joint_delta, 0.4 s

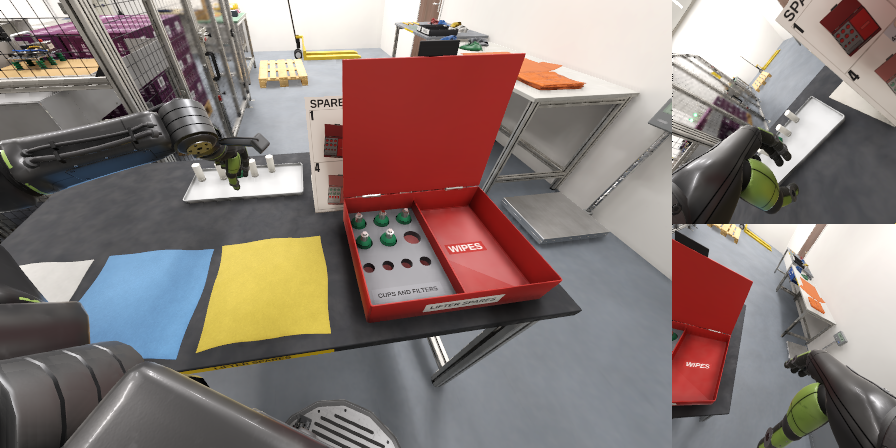R joints -12 132 42 78 119 -81 17, 454 -364 434, 0 0 -100, 100 0 0, 96, tips 15 -12 123, 21 106 124, 4 106 125, -13 107 122, -28 104 102. L joints 120 78 -115 116 57 -74 59, 479 419 135, 6 16 -98, -94 -33 -11, 31, tips 15 -23 124, 23 -70 125, 6 -70 125, -10 -40 66, -22 -39 59. Torso joints 364. Base. Head 20 46. Camera 97 28 484, 65 24 -72, 34 -94 0

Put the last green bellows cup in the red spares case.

L467466493317530602403501t500500500i500501500m500499500r500500500l500500500 B500500500 E499500
